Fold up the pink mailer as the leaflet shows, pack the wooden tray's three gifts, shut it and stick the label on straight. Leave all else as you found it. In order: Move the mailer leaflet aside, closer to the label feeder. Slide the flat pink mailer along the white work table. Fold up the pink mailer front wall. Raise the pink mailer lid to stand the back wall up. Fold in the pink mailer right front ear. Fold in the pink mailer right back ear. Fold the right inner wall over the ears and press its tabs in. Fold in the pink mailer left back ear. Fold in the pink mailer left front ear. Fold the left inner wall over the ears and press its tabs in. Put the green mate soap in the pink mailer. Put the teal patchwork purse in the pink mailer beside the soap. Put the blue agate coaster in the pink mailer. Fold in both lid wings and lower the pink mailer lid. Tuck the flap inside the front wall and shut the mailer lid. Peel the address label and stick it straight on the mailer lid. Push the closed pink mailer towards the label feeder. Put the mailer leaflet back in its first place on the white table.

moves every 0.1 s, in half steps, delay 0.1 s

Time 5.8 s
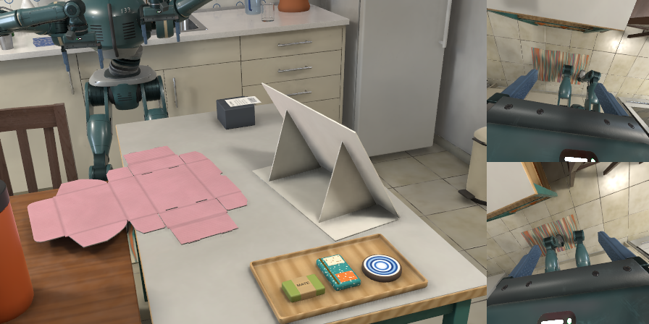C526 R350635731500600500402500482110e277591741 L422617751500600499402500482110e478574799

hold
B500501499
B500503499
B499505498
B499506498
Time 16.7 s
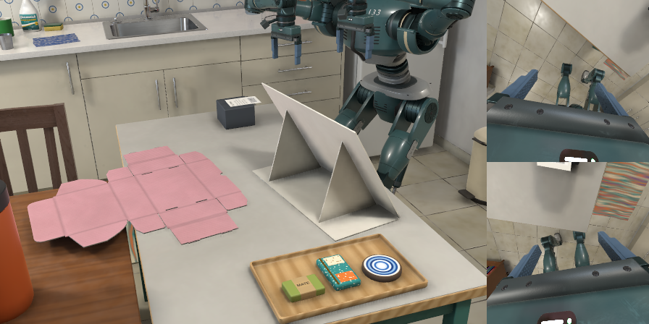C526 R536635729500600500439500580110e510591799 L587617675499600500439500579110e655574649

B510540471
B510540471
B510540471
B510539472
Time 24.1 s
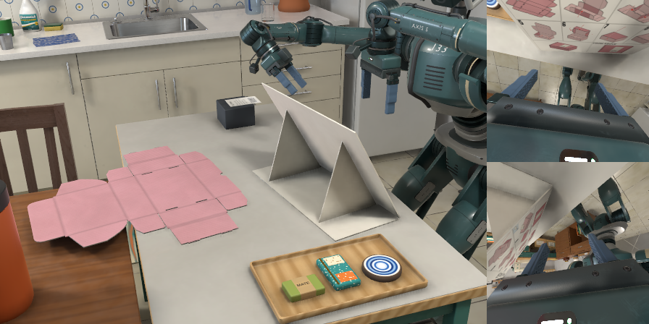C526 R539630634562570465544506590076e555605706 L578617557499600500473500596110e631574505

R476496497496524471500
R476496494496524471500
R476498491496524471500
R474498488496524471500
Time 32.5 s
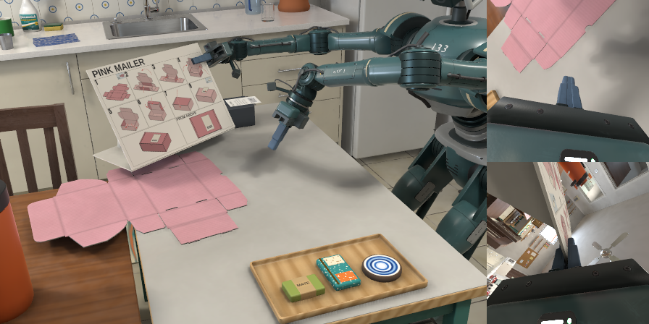C526 R456615669432498427563448443003e566617726 L511653577447584489547540579000e592589533

R481506575497528503500e519510521 L415544530487532519500
R485512577499526501500e517512519 L415546530487534519500
R488516577499526501500e519516518 L417544530487532519500
R491520580497528503500e522522518 L426538528489528518500
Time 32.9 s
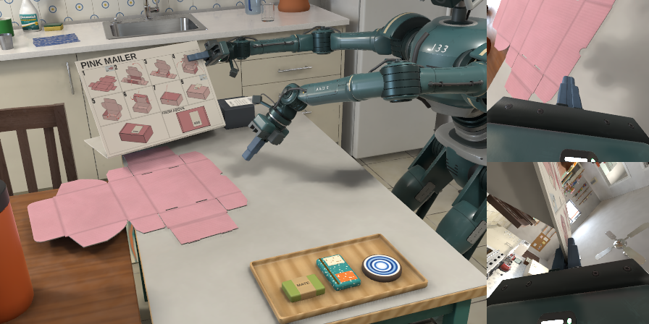C526 R451617686418498443550449430003e570618730 L493663584434575495558554561000e586599543

R495524579497526503500e520524517 L436532524490524516500
R499526571499522501500e520524514 L451526517492520512500
R501526555500518500500e516524510 L464518511494514508500
R501524531499510499500e508520503 L480508504497508505500
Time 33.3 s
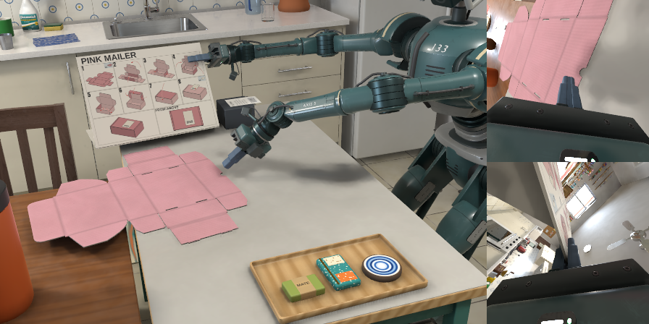C526 R450623702408498460536449422003e574621734 L479670589427568503561565545000e582610553

R499520508e500512497
R500514497499500501500e499510496 L500500500
R500508497e500508497
Re501506499
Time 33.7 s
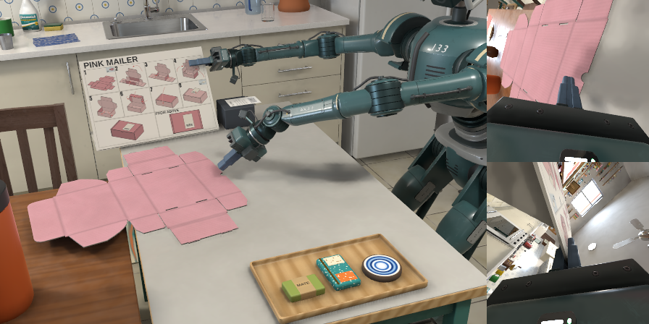C526 R450627706407499464531449420003e575623735 L477671589425566504561567542000e582612556

R499508501e501506499
Re500510497
Re500512497
Re500510497
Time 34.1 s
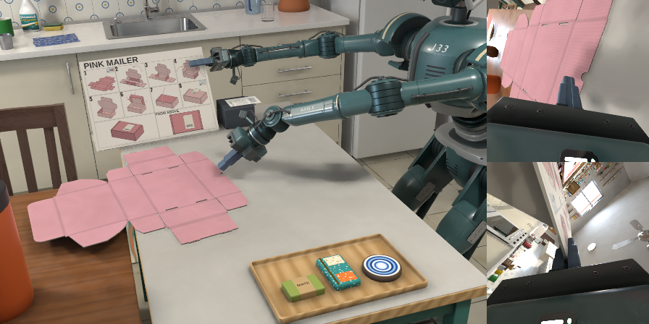C526 R450627706407499464531450419003e575623735 L477671589425566504561567542000e582612556

hold
hold
R497506503500502497540 L495510497
R497506503500502497540 L489518494
R500502503497500500539 L489522494
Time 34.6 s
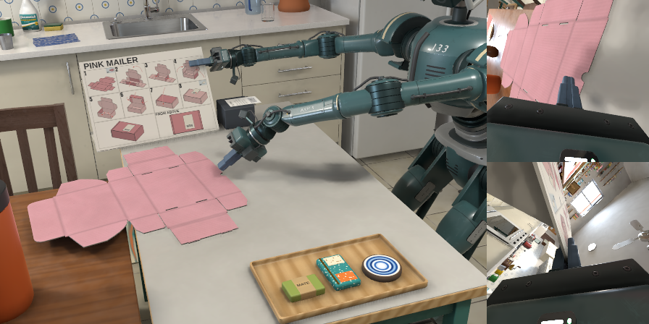C526 R450627706407500464531450419006e575623735 L477672589425566504561567542000e582613556

R507500502497500500532 L493522495
R533502513 L496524498
R564504527499500499516 L500522500
R580504533 L507512502
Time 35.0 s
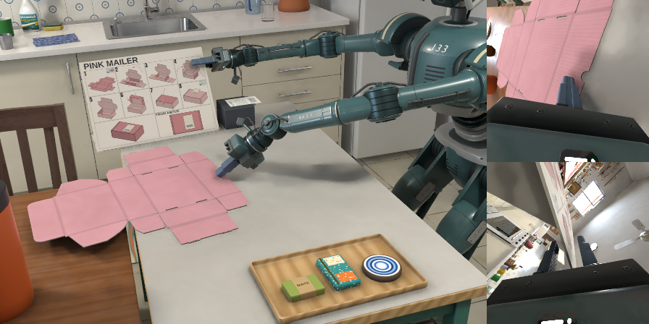C526 R452628707406500465530449419042e578623737 L475677588425566504561567542000e582617559

R580502530500500500500 L518510503
R569506514500502500500 L534510505
R557510501500504497500 L549510507
R550512490500506494500 L558510508502500496500e505472458
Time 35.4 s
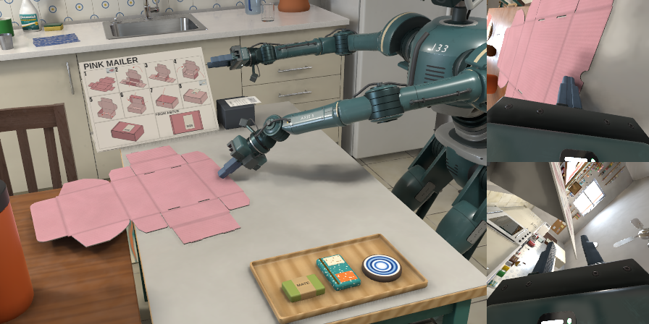C526 R469628712406500465529449419049e593624747 L478677589424565504560568542000e582615555

R554516476502510493500e545530511 L566510508505500493500
R560520463503512492500e544544504 L576510510508500488500
R561522457504514489500e540546500 L584510511512498484500
R558520454502514487504e529538496 L587510511514498482500
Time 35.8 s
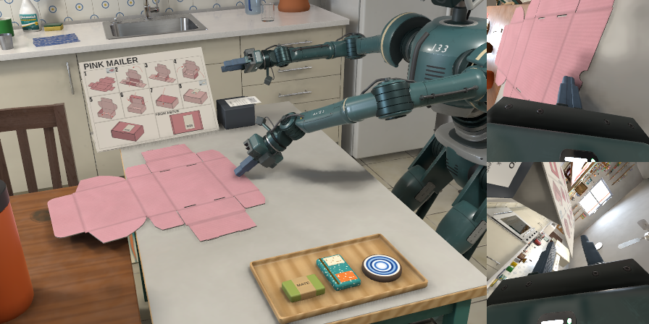C526 R481631707404506472522449417049e603630750 L490677590426567506562565544000e584610545

R544520456498514483500e510526494 L586510512514498482500
R527520458493512477503 L586510512514498482500
R520520459490512474500 L587508511514496482500
R520522459492512473503 L587510511514496482500
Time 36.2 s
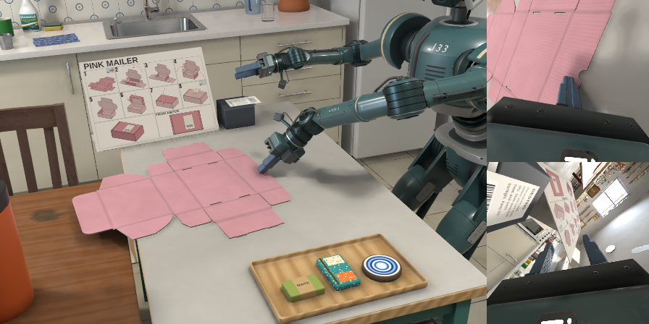C526 R490635698403517481507446416056e605636749 L507677593433573512567553551000e588606535

R524522455492512473500 L587510511514496482500e522496465
R528522454490512474503 L587508511514496482500e520494469
R533522452490510474500e481516487 L587508511512496484500e519496470
R536522450492510473503e464526471 L588508513513496481500
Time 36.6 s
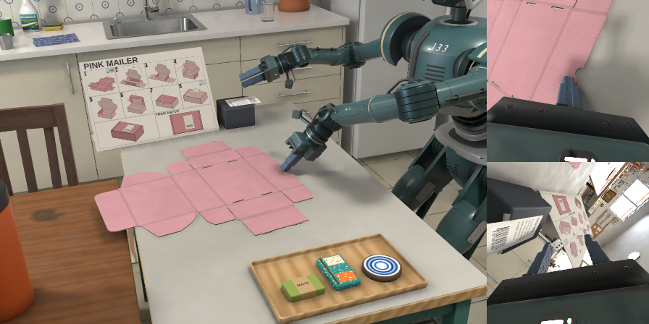C526 R495639689407534489488441420062e599638745 L525678595440578518571541558000e593605527

R537518448492512473500 L588508513513496481500
R540522446492512473503 L584502511512494484500
R543520446490512474500 L583502509511494482500
R549522443490512474504 L582502511511496482500
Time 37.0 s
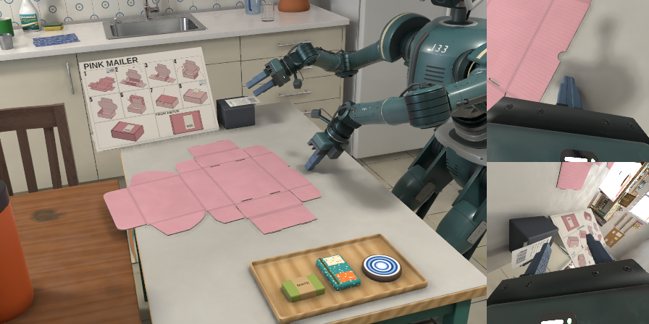C526 R503644678415552493469440426068e591644738 L543679598449583523572527564000e597606521

R552522441492512473500 L583502512510496484500
R555522441492512473503 L582502511510494484500
R559522440490510474500 L573500510508496485500
R563522439492510475503 L563500508508496488500e508494491
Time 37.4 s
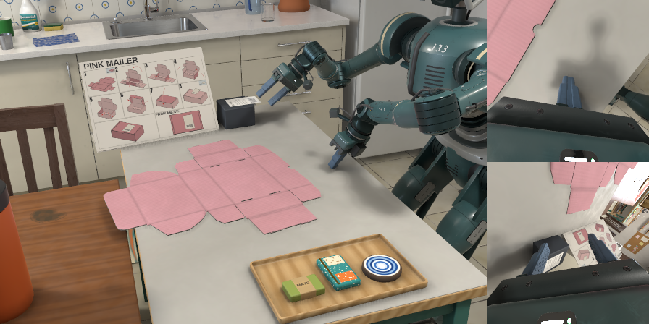C526 R514649666426567497451442434075e582650726 L560679600458587528572513568000e601608517

R563522439493512477500 L549502507506496489500
R563522439493512477503e468514440 L535500506505498493500
R563522439493510477500e463492458 L511480501503500495500
R563520442494510478503e455460479 L485456495502500493500
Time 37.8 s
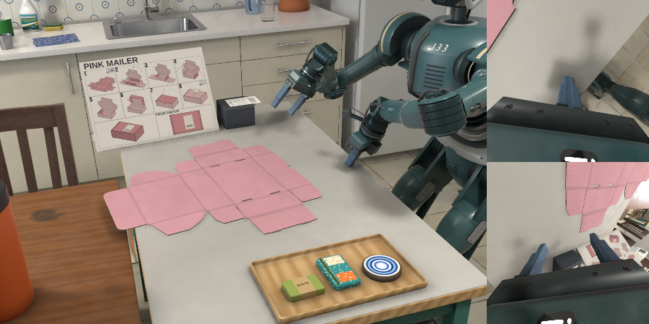C526 R528654653438579497436448443081e576654713 L571679602464588531571504570000e603608515

R564522443493510480500e451442484 L455460489504498489500
R563522444493510480503e454446482 L433484485505498488500
R564522443493508480500e461460468 L422498481507498486500
R566522442493508480503e467472457 L422500481507498486500
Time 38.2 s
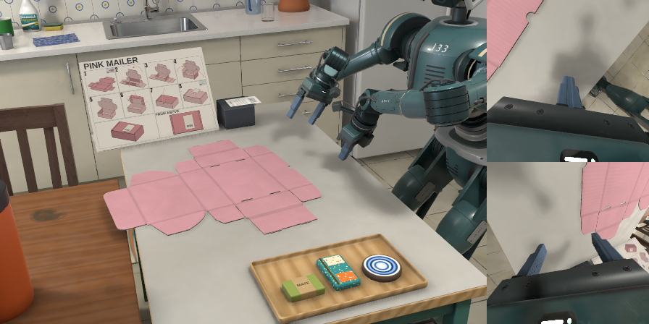C526 R541658640450587497425456451087e566645708 L563673600470590533570497571000e604602515

R566522442494508481500e473482449 L423500483508498485500
R565520440493508483503e480490441 L423500483508498485500
R563520439494508484500e483496438 L423500480507498486500
R563520442494508484503e484492440 L425500481507500486500
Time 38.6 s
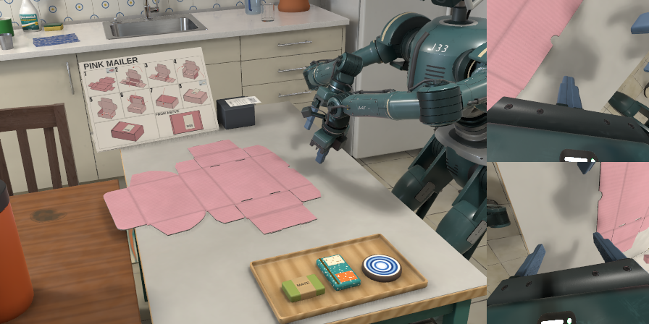C526 R555663628462593495417464457093e560640697 L547673596480590538568486572000e601604517

R565520440494506487500e484484440 L423500483507498486500
R562520440494506487503e487478440 L423502483507498486500
R554518444495506488500e487472443 L429500483505498488500
R545514452498504491500e486468451 L439500485505498490500
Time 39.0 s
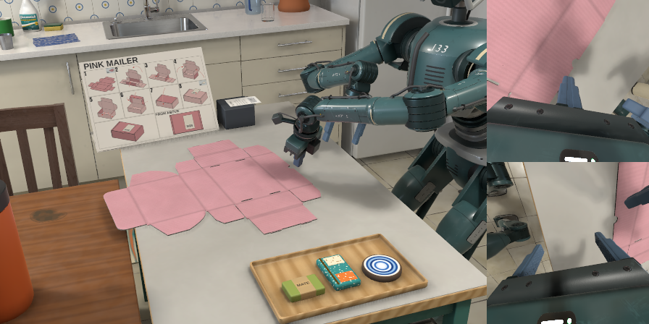C526 R569667615472596493412471463099e556637684 L530673592489590542566475571000e595609525

R536510463498502494500e490468458 L454500487503498492500
R527508471499502496500e490472471 L465500491503498495500
R515506484e495482483 L479500494
R506502495499500499500 L490500498
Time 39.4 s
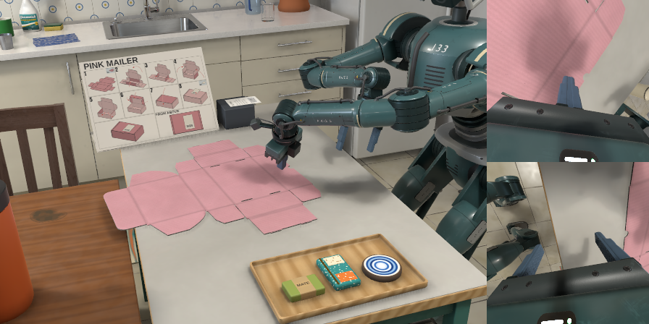C526 R577670606477597492409475466099e554631674 L520672589495589545563468571000e590612533

hold
hold
R499500499e497492500 L479502494491502514500
R500504497e496486498 L458504492483506526500
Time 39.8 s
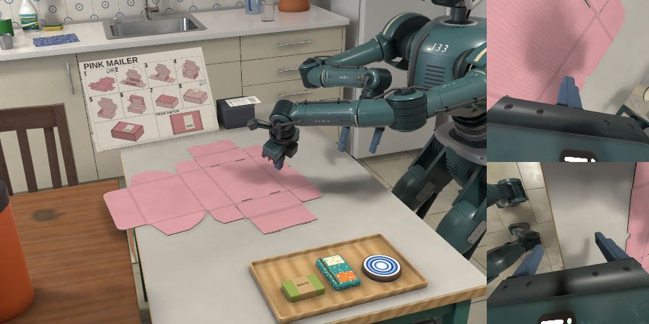C526 R578670605477597491409476466099e554630674 L519672589495589545563468571000e589612534

R499506499e494480500 L448504493478508530500
R499506499500498500500e496484501 L447504491478510533500
R500504497e497492500 L447504491478508533500
R500504497 L449504494480508531500
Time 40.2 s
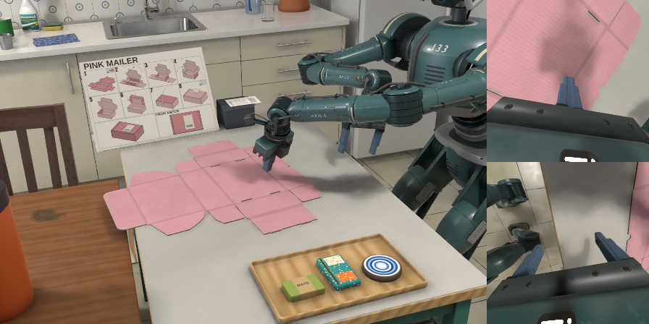C526 R578671605478597491409476465099e553627673 L509673587478592533571492570000e587610538

R501506499500498500500 L448500493480508531500
R501506499 L450500491480508531500
R502506496 L448500493478508533500
L448500493478508533500
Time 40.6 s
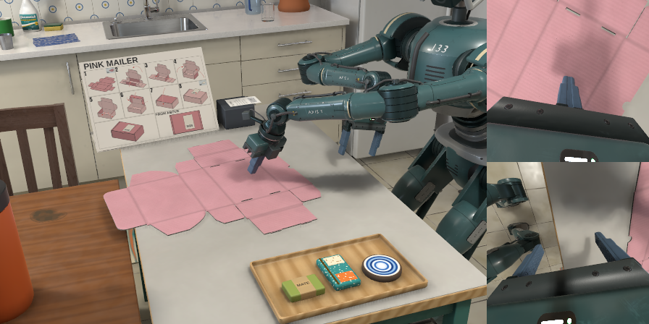C526 R578672604478597491410476464099e553627673 L498673585459589521574519565000e586610541

R500504497500498500500 L448500493480508531500
R501506499 L448500493481508533500
R501506499 L449500494478508533500e493498528
R500506497 L451502493480508531500
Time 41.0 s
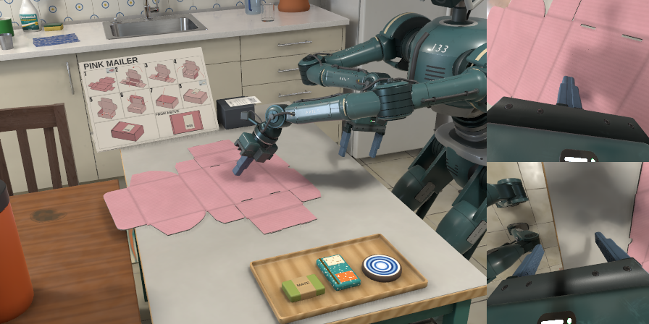C526 R578673604478597491410476463099e553627673 L487673584440579511570546555000e584610546

R500506497500498500500 L455512494483508529500
R500506497 L461528495484506525500
R500504497 L476528497489504515500
R501504499 L496526501498500504500
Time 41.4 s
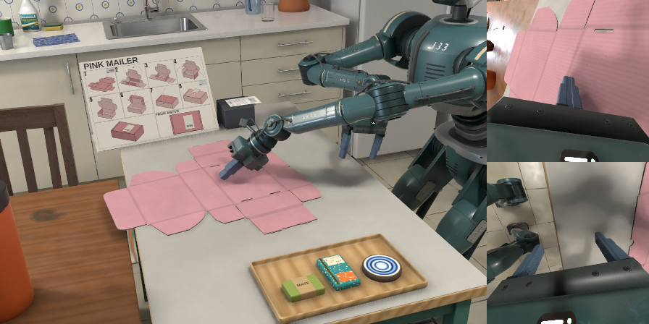C526 R578674603478597491410476462099e553627673 L477676582425566504561567543000e583614553

R501506499500498500500 L511520501512498489500
R499508499 L523520501523496477500
R499506499 L532518506527496471500
R499506499 L539518508529494466500
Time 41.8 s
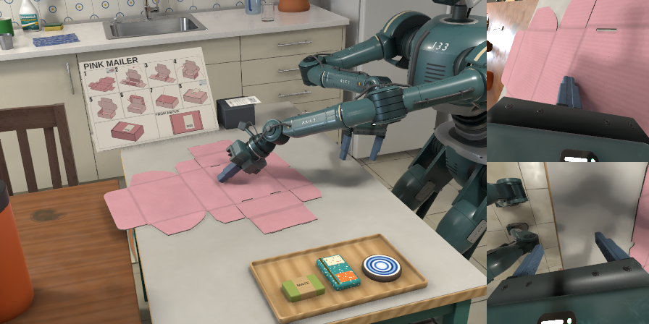C526 R579676603478597490411476462099e554628672 L477677582427568508563562547000e583616552

R500506497 L539518508528494465500
R500506497 L542518508526492466500
R499506499 L546518510526492466500
R500506500 L550520512525490465500
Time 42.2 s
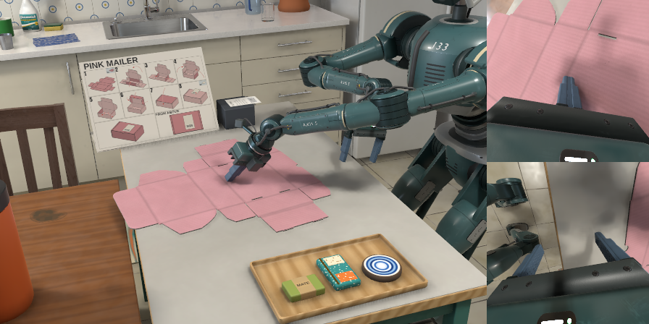C526 R579677602478597491411476462099e554628672 L483678583441578519570538561000e584617548

R500506500500498500500 L552520510522490462500
R499504499 L555522510521492460500
R499504499 L555522510521492460500
R499506499 L556520512521492460500e500504497
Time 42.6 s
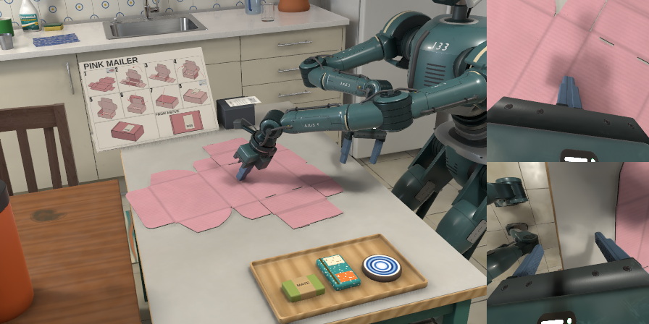C526 R579678602478597490411476461099e554629672 L492678585457586529570511570000e585617546

R500506500 L559520512518492460500
R499506501 L563518514517494459500
R497504500 L573518516514496458500
R499506499 L578516516511496461500
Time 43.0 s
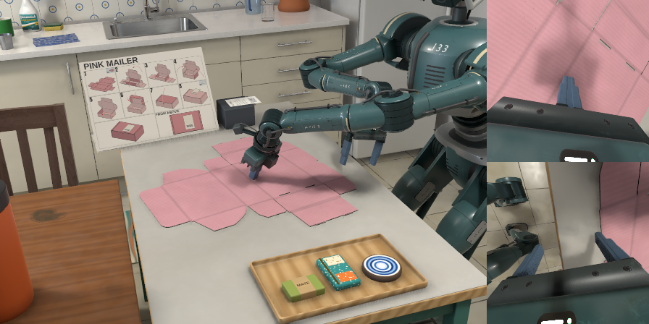C526 R579679602478597490411476461099e554630672 L502678587477589539565484575000e585617545

R500506500 L584516516507498472500
R500508500 L584514516e528494438
R500506500 L587514517e529490437
R500506500 L586514515502502493500e527490446
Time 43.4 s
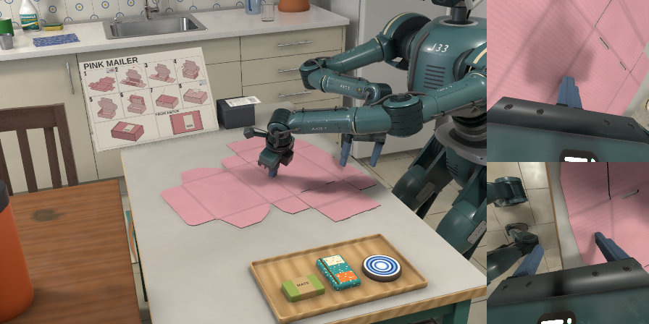C526 R579680602478597490411476461099e554631672 L516679589489589544559470575000e589616535

L580514515
L570514513
L557512511
L545512508
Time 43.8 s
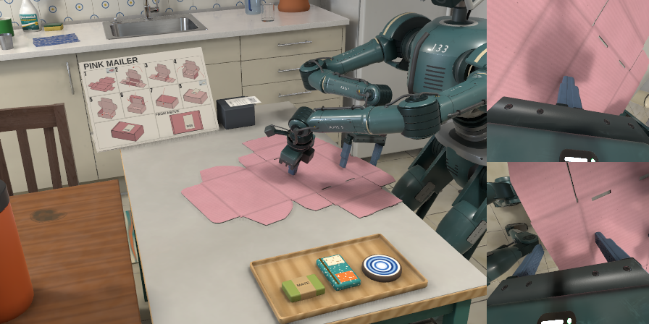C526 R579681602478597490411476461099e554631672 L530679592490589544559469575000e595613525

R497500500 L531514505
hold
L517516504
hold
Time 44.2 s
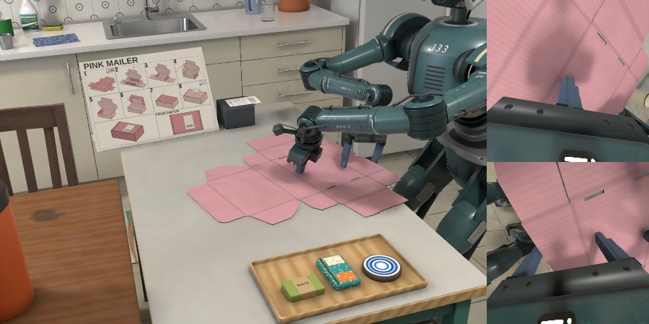C526 R579681602479597490411477461100e554631672 L534679593490589544559469575000e596613523

R491500502499498501500
R483500517499488501500 L514514504
R473498532500478503500 L514516504
R476492524501482501500
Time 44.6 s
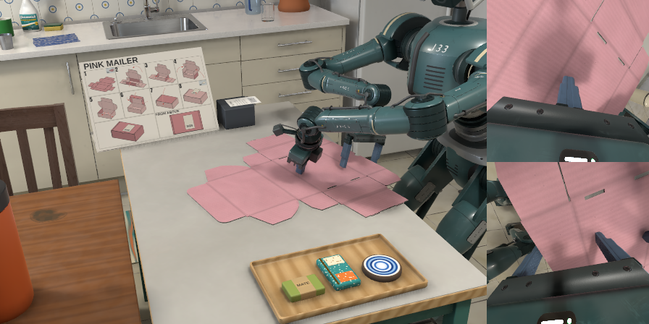C526 R579681604479597489413477457100e554631675 L534679593490589545559469575000e596613523

R484486509
R487476498498498504500
R486466496497500505486
R486456496495500507500
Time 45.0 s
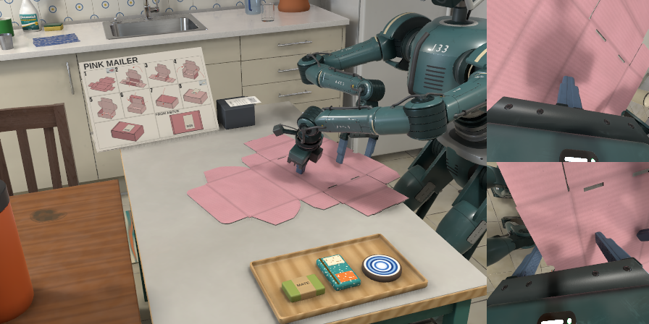C526 R576679607480597487417476450101e553628680 L534679593490589545559469575000e596613523

R485454495495502510473
R478456490494502511500
R472462487492502512475
R470470487494502511500
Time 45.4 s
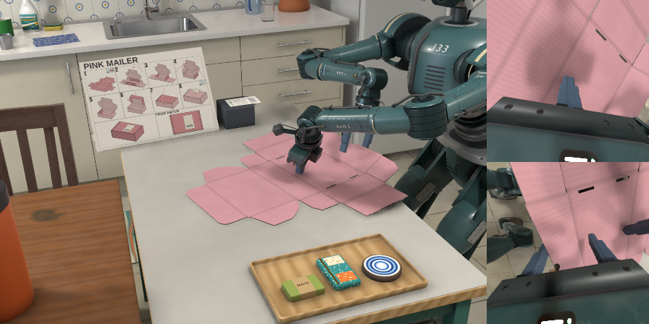C526 R576670607476596485418472451073e552624679 L534679592489589544559470575000e596613523

R471476485494500511478
R471482485494500511500 L515516505
R471488485494500511480
R466498482495502510500
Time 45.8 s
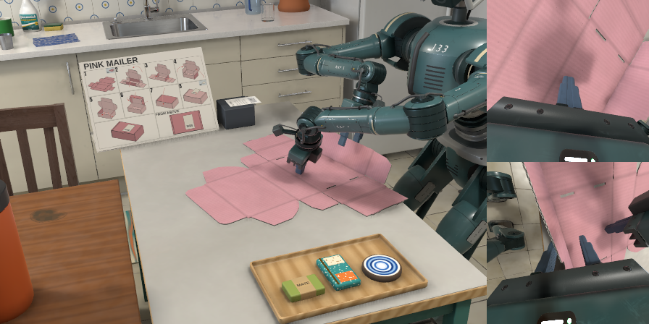C526 R571665604469593481420464452043e551621679 L534679592490589544559469575000e596613523

R460506479495502512500
R459512478494500511500
R459518478495500510500
R462524481495500510500
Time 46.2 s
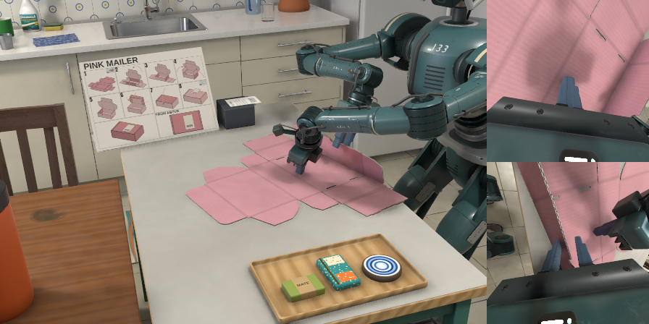C526 R564665600463590477423457454028e551621679 L534679592490589544559469575000e596613523

R468528482495500510500
R475528487
R482526492
R483526493
